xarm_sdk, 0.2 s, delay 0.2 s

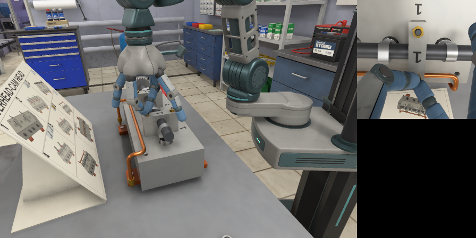R 512 238 176, 0 0 -100, 36 93 0, 0, tips 0 -7 154, 99 0 155, 0 7 153, -98 0 155. Base. Camera 385 738 413, 8 -88 -47, -100 -8 -3
arm.set_servo_cartesian([512.2, 238.1, 175.6, 179.8, 0.2, 158.8])
arm.set_gripper_position(0)
arm.move_thumb(0.0, -7.3, 153.5)
arm.move_index(98.7, 0.0, 155.3)
arm.move_middle(0.0, 7.2, 153.3)
arm.move_ring(-97.6, 0.0, 155.3)
base.move(0.0, 0.0, 0.0)

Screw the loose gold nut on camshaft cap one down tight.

arm.set_servo_cartesian([512.1, 239.1, 172.5, 179.7, 0.3, 140.5])
arm.move_thumb(0.0, 17.2, 134.6)
arm.move_index(98.9, 0.0, 155.1)
arm.move_middle(0.0, -28.4, 120.2)
arm.move_ring(-98.1, 0.0, 155.2)
